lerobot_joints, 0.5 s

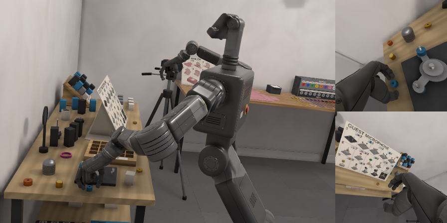R joints 92 89 -73 109 87 -71 14, 417 -442 313, 0 1 -100, 99 11 0, 45, tips 15 17 124, 24 77 125, 6 77 126, -10 41 66, -21 39 60. L joints 17 75 -50 123 20 -74 99, 349 398 23, 0 0 -100, -75 -66 0, 38, tips 15 -18 125, 23 -71 125, 6 -71 126, -10 -40 66, -22 -39 59. Torso joints 332. Base. Camera -297 1441 690, 33 -90 -27, -92 -38 14
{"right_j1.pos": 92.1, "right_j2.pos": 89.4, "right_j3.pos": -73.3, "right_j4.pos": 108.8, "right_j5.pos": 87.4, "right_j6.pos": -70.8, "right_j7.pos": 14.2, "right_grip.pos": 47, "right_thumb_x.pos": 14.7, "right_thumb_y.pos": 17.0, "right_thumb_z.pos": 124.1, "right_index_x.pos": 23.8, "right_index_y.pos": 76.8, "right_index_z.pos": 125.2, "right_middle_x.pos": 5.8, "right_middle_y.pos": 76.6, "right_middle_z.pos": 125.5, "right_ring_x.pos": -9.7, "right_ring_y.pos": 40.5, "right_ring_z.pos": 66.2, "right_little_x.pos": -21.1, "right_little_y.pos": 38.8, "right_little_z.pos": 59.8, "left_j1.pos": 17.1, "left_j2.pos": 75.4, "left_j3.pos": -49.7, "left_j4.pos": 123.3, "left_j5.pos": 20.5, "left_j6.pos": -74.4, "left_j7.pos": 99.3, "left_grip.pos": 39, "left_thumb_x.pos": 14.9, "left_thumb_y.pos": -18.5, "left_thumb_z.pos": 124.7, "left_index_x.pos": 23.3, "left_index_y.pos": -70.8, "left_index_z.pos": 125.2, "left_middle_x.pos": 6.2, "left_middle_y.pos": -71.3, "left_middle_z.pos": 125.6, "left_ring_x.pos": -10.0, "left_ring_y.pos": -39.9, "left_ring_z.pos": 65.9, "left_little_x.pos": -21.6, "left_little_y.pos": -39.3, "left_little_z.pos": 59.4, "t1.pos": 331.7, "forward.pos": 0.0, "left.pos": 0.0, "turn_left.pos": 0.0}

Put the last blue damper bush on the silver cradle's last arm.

{"right_j1.pos": 92.1, "right_j2.pos": 89.4, "right_j3.pos": -73.3, "right_j4.pos": 108.8, "right_j5.pos": 87.4, "right_j6.pos": -70.8, "right_j7.pos": 14.2, "right_grip.pos": 47, "right_thumb_x.pos": 14.7, "right_thumb_y.pos": 17.0, "right_thumb_z.pos": 124.0, "right_index_x.pos": 23.6, "right_index_y.pos": 76.7, "right_index_z.pos": 125.1, "right_middle_x.pos": 5.9, "right_middle_y.pos": 76.6, "right_middle_z.pos": 125.6, "right_ring_x.pos": -9.8, "right_ring_y.pos": 40.6, "right_ring_z.pos": 66.2, "right_little_x.pos": -20.9, "right_little_y.pos": 38.7, "right_little_z.pos": 59.9, "left_j1.pos": 16.7, "left_j2.pos": 74.8, "left_j3.pos": -50.0, "left_j4.pos": 122.5, "left_j5.pos": 19.6, "left_j6.pos": -74.0, "left_j7.pos": 99.5, "left_grip.pos": 1, "left_thumb_x.pos": 14.9, "left_thumb_y.pos": -31.3, "left_thumb_z.pos": 124.5, "left_index_x.pos": 23.4, "left_index_y.pos": -57.8, "left_index_z.pos": 125.5, "left_middle_x.pos": 6.3, "left_middle_y.pos": -57.2, "left_middle_z.pos": 125.4, "left_ring_x.pos": -10.0, "left_ring_y.pos": -39.9, "left_ring_z.pos": 66.1, "left_little_x.pos": -21.5, "left_little_y.pos": -38.9, "left_little_z.pos": 59.6, "t1.pos": 331.7, "forward.pos": -0.1, "left.pos": -0.1, "turn_left.pos": 0.0}
